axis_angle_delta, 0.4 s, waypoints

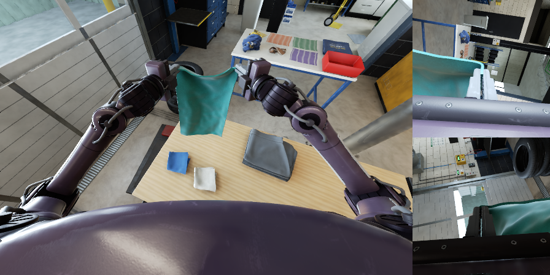R 586 -115 1352, 92 35 -16, -17 0 -98, 2. L 586 107 1351, 93 -33 -17, 18 0 98, 3. Base. Head 0 58. Camera 125 0 1638, 53 0 -85, 0 -100 0

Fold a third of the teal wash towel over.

right position: 0.0 0.0 0.0; rotation: -0.88 -0.46 0.14 0.1; gripper: 0.0
left position: 0.0 0.0 0.0; rotation: 0.56 -0.82 -0.11 0.2; gripper: 0.0
base: 0.0 0.0 0.0
